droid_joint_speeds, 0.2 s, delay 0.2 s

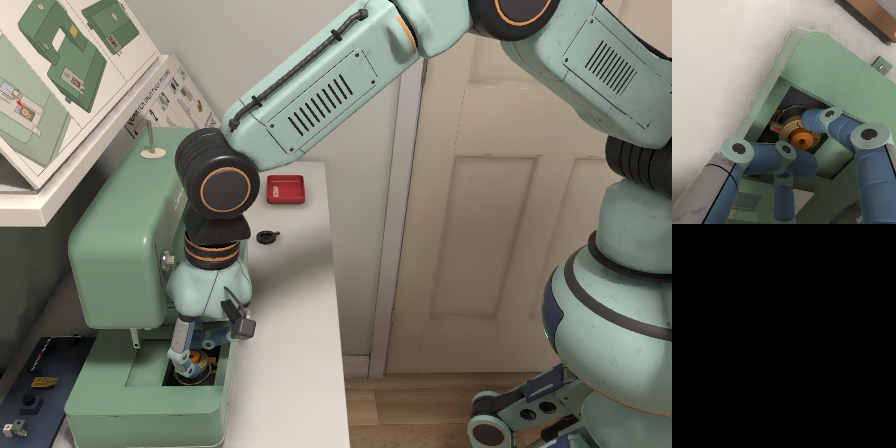R joints -36 44 75 -9 47 21, 501 367 85, 11 4 -99, 93 34 12, 31, tips 0 19 121, 22 12 148, -22 12 148. Torso joints 260. Base. Camera 226 794 576, 22 -83 -52, -96 -29 5

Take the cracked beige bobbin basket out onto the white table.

[0.00, -0.03, 0.00, 0.00, 0.03, -0.01, 0.89, 0.000, 0.000, 0.000, 0.000, 0.000, 0.000, 0.000, 0.000, 0.000, 0.000, 0.000, 0.000, 0.00]
